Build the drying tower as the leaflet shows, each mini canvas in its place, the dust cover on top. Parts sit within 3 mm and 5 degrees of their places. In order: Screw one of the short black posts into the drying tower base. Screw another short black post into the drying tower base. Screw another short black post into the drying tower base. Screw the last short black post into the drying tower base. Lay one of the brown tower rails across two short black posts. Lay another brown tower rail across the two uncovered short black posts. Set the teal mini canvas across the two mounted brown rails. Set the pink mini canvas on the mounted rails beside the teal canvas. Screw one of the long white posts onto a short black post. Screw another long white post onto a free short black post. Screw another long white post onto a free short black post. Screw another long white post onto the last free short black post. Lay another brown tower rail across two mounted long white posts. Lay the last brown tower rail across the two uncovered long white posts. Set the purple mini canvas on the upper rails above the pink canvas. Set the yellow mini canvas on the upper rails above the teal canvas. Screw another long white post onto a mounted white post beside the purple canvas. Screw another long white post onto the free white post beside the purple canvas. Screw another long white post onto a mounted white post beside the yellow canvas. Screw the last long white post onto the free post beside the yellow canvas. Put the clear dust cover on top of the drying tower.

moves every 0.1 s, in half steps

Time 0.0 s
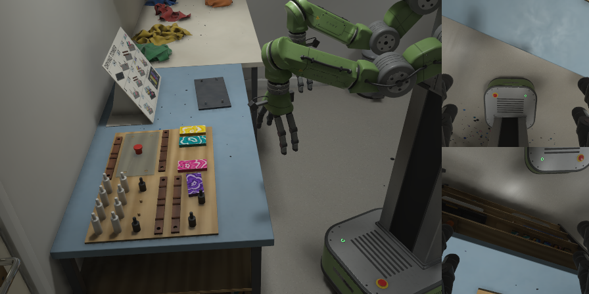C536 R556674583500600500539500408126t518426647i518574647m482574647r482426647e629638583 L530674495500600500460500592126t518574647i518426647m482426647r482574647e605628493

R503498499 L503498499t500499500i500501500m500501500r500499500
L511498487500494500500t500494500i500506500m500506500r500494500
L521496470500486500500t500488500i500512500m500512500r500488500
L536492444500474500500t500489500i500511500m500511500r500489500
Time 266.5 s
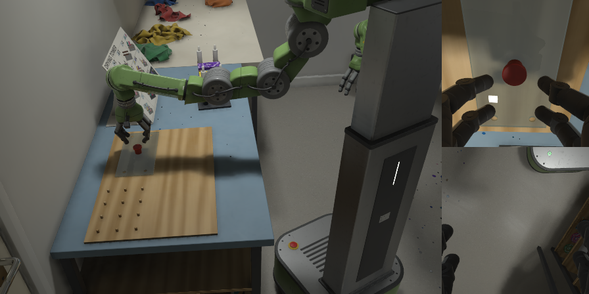C536 R637719649500600500411500454126t518426647i518574647m482574647r482426647e642685577 L412707549500599514400500496046t519531647i518469647m482470647r482531647e489653536

hold
hold
hold
L503508499
L504520500
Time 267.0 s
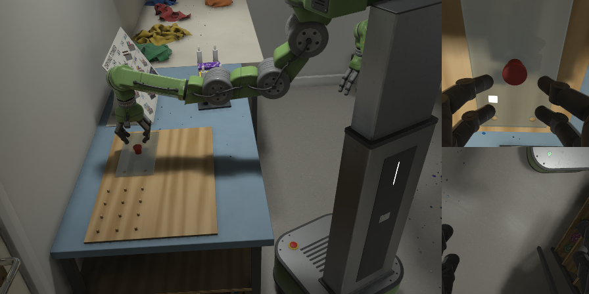C536 R637719649500600500411500454126t518426647i518574647m482574647r482426647e642685577 L412707549500599514400500496046t519531647i518469647m482470647r482531647e489653537

L505534503
L505540504
L503538504
L503526504
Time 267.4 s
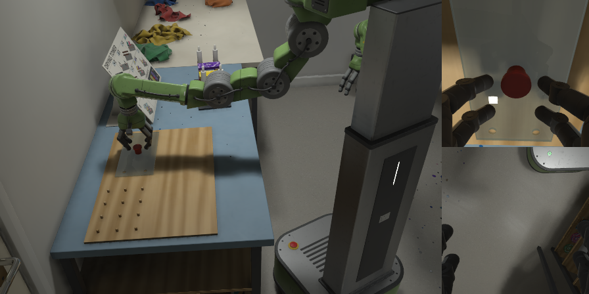C536 R637719649500600500411500454126t518426647i518574647m482574647r482426647e642685577 L412715550500599514400501496046t519531647i518469647m482470647r482531647e489657537

L502512501
Le504484500
L503498499
hold
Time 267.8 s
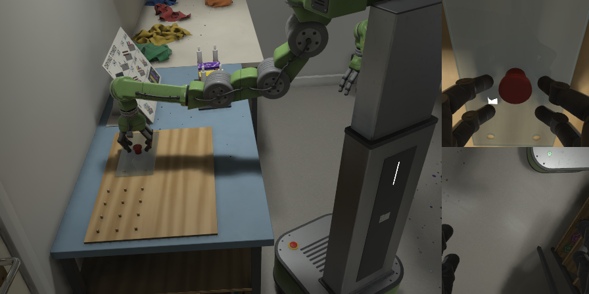C536 R637719649500600500411500454126t518426647i518574647m482574647r482426647e642685577 L412717551500599514400500496046t519531647i518469647m482470647r482531647e489656537

hold
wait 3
L504496497
hold
hold
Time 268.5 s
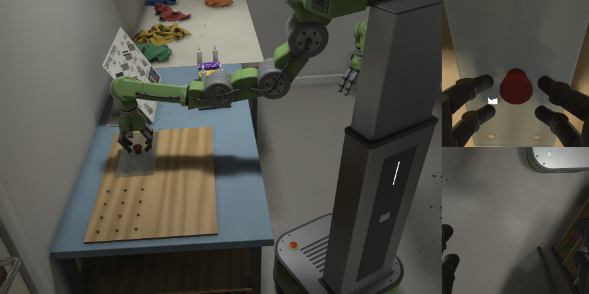C536 R637719649500600500411500454126t518426647i518574647m482574647r482426647e642685577 L412717550500599514400500496046t519531647i518469647m482470647r482531647e490656537

hold
Lt500494500i500506500m500506500r500495500
Lt500488500i500512500m500511500r500489500
Lt500487500i500513500m500512500r500488500
Lt500492500i500512500m500511500r500488500
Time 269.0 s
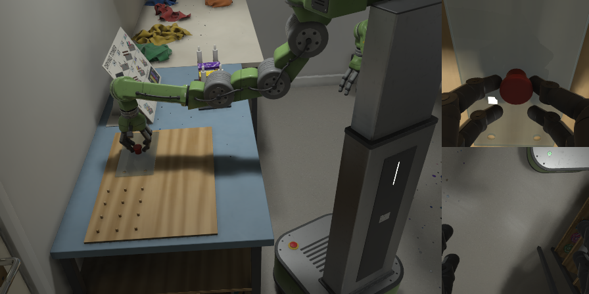C536 R637719649500600500411500454126t518426647i518574647m482574647r482426647e642685577 L412717550500599514400500496023t519519647i518480647m482480647r482520647e490656537

Lt500499500i500506500m500505500r500495500
Lt500498499i500503499
Lt500490496i500513495m500509496r500491496
Lt500483493i500522490m500519491r500481491
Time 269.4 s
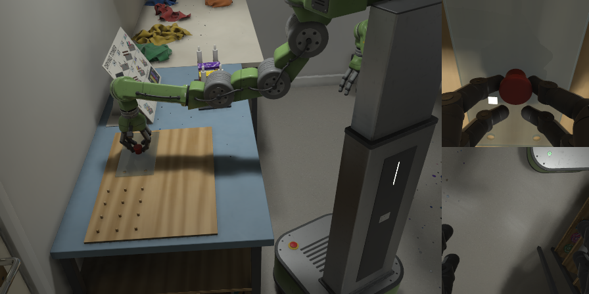C536 R637719649500600500411500454126t518426647i518574647m482574647r482426647e642685577 L412717550500599514400500496020t519518647i518482647m482488645r482512645e490656537

Lt500480491i500527487m500522489r500478489
Lt500481492m500515493r500486493
Lt500482493i500526488m500512495r500489495
Lt500483493i500525489m500511495
Lm500510495r500490495
Lt500484494i500523490m500509496r500491496
Lt500485494m500508496
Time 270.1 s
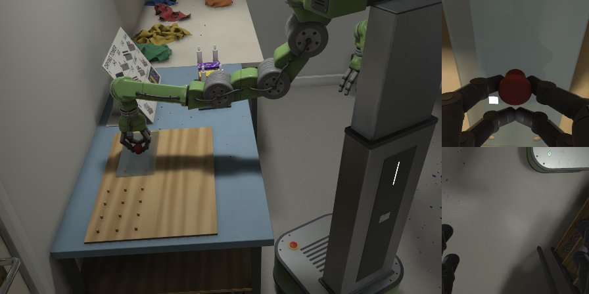C536 R637719649500600500411500454126t518426647i518574647m482574647r482426647e642685577 L412717550500599514400500496018t519517646i518482647m482495642r482506642e490656537

L503488499i500522491m500507497r500492497
L503472499t500486494i500521491r500493497
L505446504t500487495i500520492m500506497r500494497
L512420512m500505497
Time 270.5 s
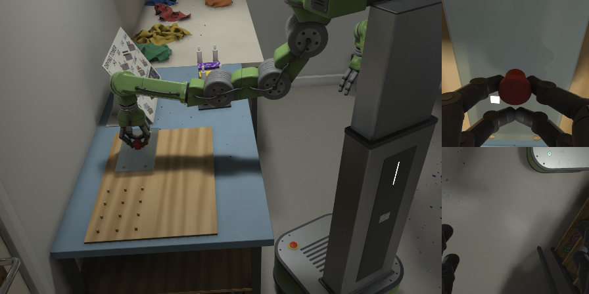C536 R637719649500600500411500454126t518426647i518574647m482574647r482426647e642685577 L412712551500599514400500496018t519517646i518482647m482495643r482506642e490655537

L522402528i500519493m500505498r500495498
L537396549t500488495
L548400572500498500500
L554410586t500488496m500505498
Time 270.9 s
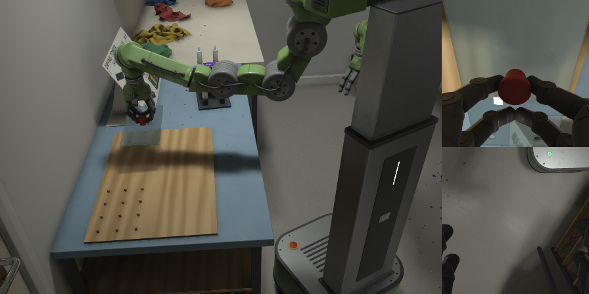C536 R637719649500600500411500454126t518426647i518574647m482574647r482426647e642685577 L419693560499599514400499495019t519517646i518482647m482494643r482507643e494649541

L557424598i500519492
L558438606499498497500m500504498r500496498
L557448612t500489496i500518493
L558456614501498498500i500517494m500503499r500497499
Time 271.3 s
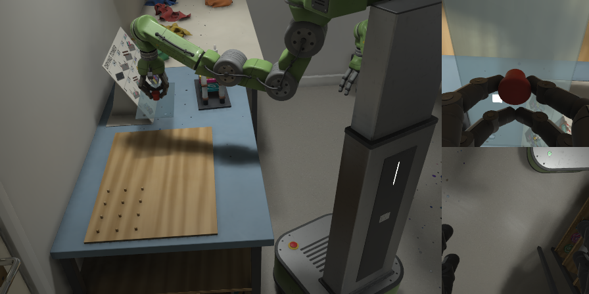C536 R637719649500600500411500454126t518426647i518574647m482574647r482426647e642685577 L431679584499599513400500494019t519517647i518482647m482494643r482507643e499645551

L560460615t500490496i500516494m500502499r500498499
L564466615501498498500
L568468613500498500500i500515494m500501499r500498499
L572472610500496500500t500491496
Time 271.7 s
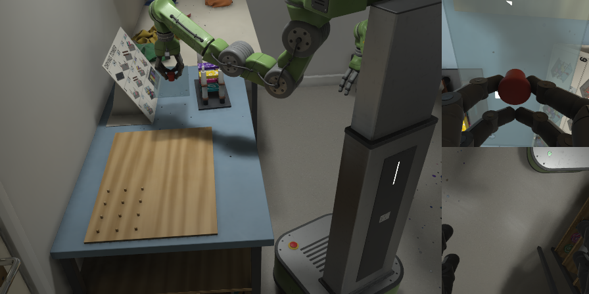C536 R637719649500600500411500454126t518426647i518574647m482574647r482426647e642685577 L442673605499599513400500492019t519517647i518482647m482494643r482507643e504642561

L578472606m500502499
L585472601
L591472592503498499500t500489496i500518492m500505498r500496498
L597472584t500487495i500520491m500506497r500494497
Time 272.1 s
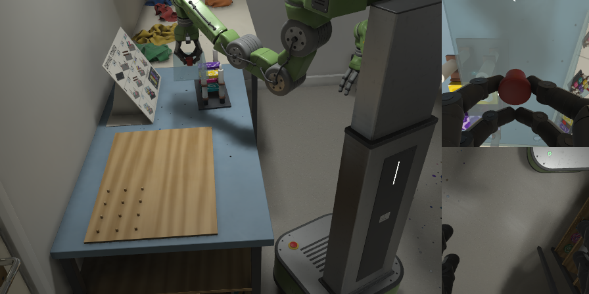C536 R637719649500600500411500454126t518426647i518574647m482574647r482426647e642685577 L461667628499599514401500490019t519517646i518482647m482494643r482507642e511640571

L597478571501498498500m500507497
L590490557
L569506536
L544520519
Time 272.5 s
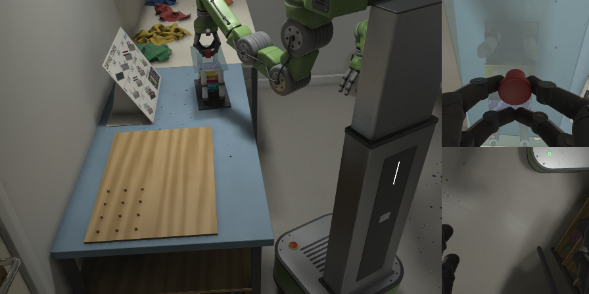C536 R637720649500600500411500454126t518426647i518574647m482574647r482426647e642685577 L478667639499599514401500489018t519517646i518482647m482494642r482507642e520640576

L521522508
L506512501
hold
hold
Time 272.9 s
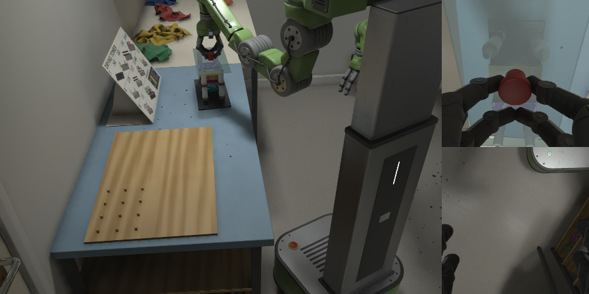C536 R637719649500600500411500454126t518426647i518574647m482574647r482426647e642685577 L479669640499599514401501489018t519517646i518482647m482494642r482507642e521643577

hold
hold
L500498513
L496498531e492490525
L496500549e490480535
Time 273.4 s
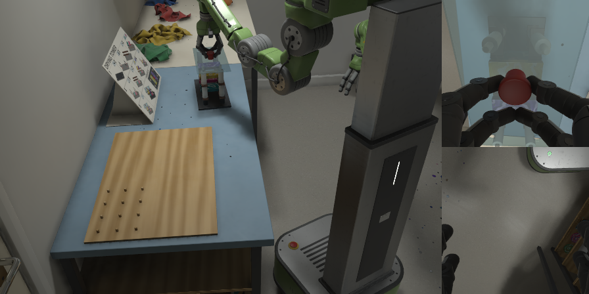C536 R637719649500600500411500454126t518426647i518574647m482574647r482426647e642685577 L479669643499599514401501489018t519517646i518482647m482494642r482507642e520642579

L496500560e487474540
L495502566e486474547
L494502564e485478546
L496506554503500499500
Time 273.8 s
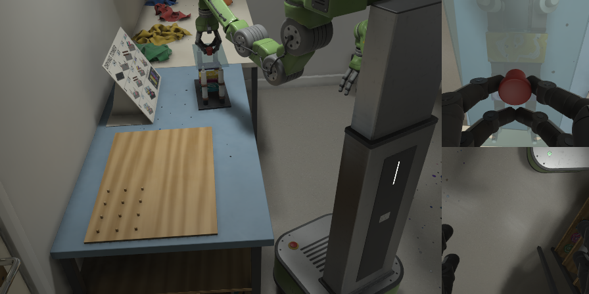C536 R637720649500600500411500454126t518426647i518574647m482574647r482426647e642685577 L477670656500599513401501489018t519517646i518482647m482494642r482507642e517637588

L496508540
L499510521
L501512507
L501514498
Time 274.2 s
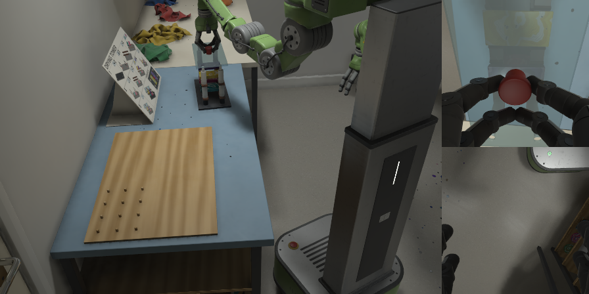C536 R637720649500600500411500454126t518426647i518574647m482574647r482426647e642685577 L477673662500599514401502489018t519517646i518482647m482494642r482507642e516637592

L502514496
L502514496
L501514498
L501514498
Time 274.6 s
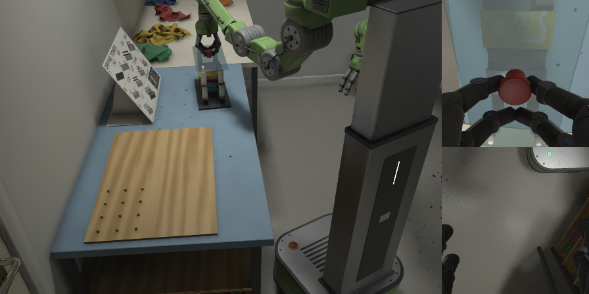C536 R637719649500600500411500454126t518426647i518574647m482574647r482426647e642685577 L477676662500599514401502489018t519517646i518482647m482494642r482507642e516639592

L501512498
L502506496
L502500496
hold
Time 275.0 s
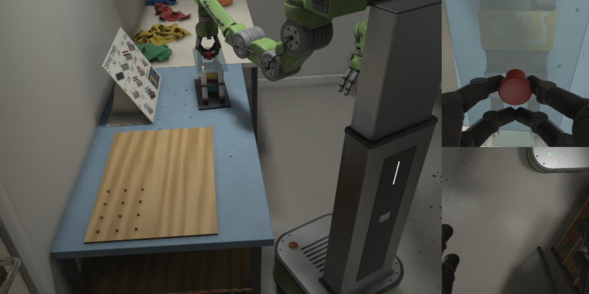C536 R637719649500600500411500454126t518426647i518574647m482574647r482426647e642685577 L477678662500599514401502489018t519517646i518483647m482494642r482507642e517641591

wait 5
L499500497t500493498i500511497m500503499r500497499
Lt500499500i500501500m500501500r500499500
Lt500501500i500499500m500499500r500501500
L502500496t500502500i500499500m500498500r500502500
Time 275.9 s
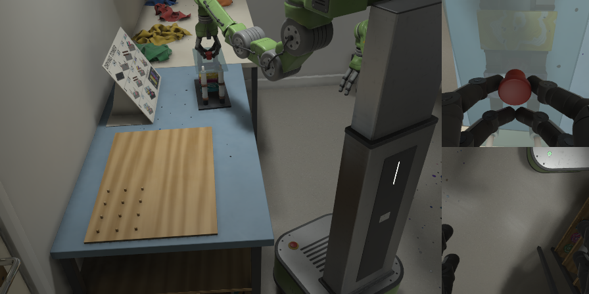C536 R637719649500600500411500454126t518426647i518574647m482574647r482426647e642685577 L477678662500599514401502489022t519518647i518480647m482493643r482508643e516641591

Lt500502500i500499500m500498500r500502500
Lt500503500i500498500m500497500r500503500
Lt500508500i500492500m500487502r500512502
Lt500513500i500487499m500479503r500520503
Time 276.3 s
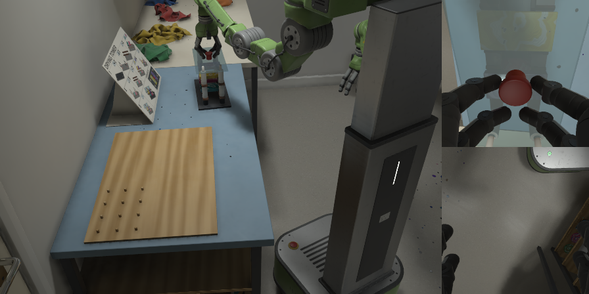C536 R637720649500600500411500454126t518426647i518574647m482574647r482426647e642685577 L477678662500599514401502489033t519525647i518476647m482485644r482515644e516641591

Lm500480503r500519503
Lr500513502
Lm500493501r500507501
hold
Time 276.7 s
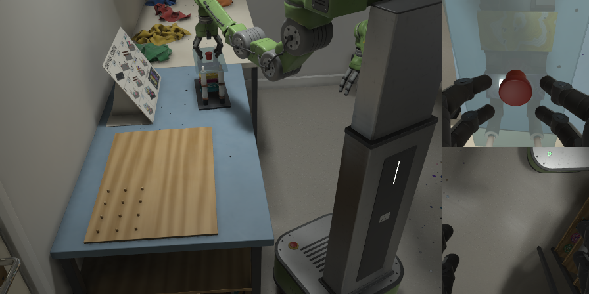C536 R637719649500600500411500454126t518426647i518574647m482574647r482426647e642685577 L477678662500599514401502489050t519533647i518467646m482468647r482532647e516641591

L501488498
L501468498
L503446490
L504428478
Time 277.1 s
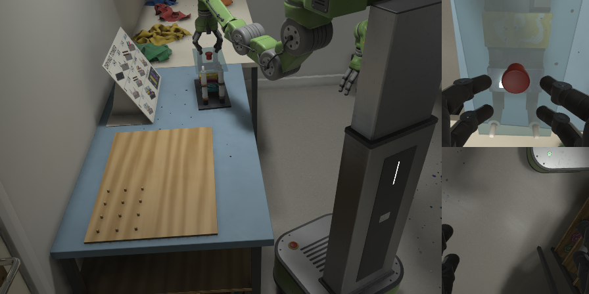C536 R637720649500600500411500454126t518426647i518574647m482574647r482426647e642685577 L477673661500599514401502489050t519533647i518467646m482468647r482532647e516637591

L507426457e507454477
L510434434499500502500
L510452423
L509466431497500501500
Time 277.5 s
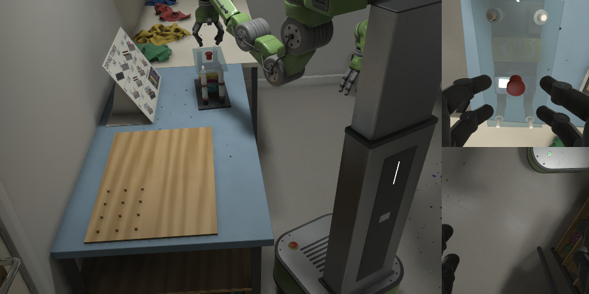C536 R637720649500600500411500454126t518426647i518574647m482574647r482426647e642684577 L478660650499599515401500489050t519533647i518467646m482468647r482532647e519631583

L506478456497500501500
L501490479
hold
hold
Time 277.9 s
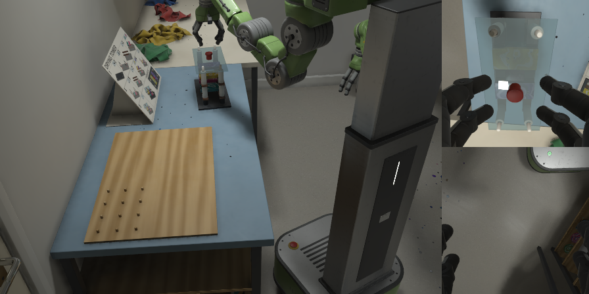C536 R637720649500600500411500454126t518426647i518574647m482574647r482426647e642684577 L479657644498599514401500489050t519533647i518467646m482468647r482532647e520629580

hold
hold
hold
hold
